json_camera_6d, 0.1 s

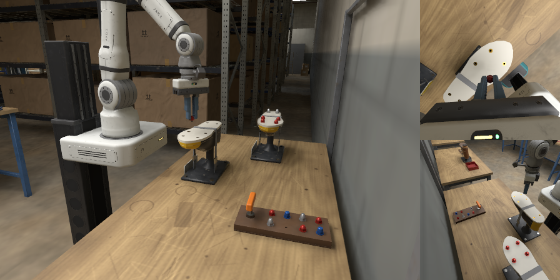R -61 -83 924, 0 95 30, -87 15 -46, 13. Camera 442, 0 -95 -30
{"arm": {"position": [-0.061, -0.083, 0.924], "rotation": [0.485, 0.264, -0.834, -0.874, 0.148, -0.462], "gripper": 0.013}}

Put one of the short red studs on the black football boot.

{"arm": {"position": [-0.073, -0.078, 0.940], "rotation": [0.558, 0.257, -0.789, -0.830, 0.165, -0.533], "gripper": 0.000}}
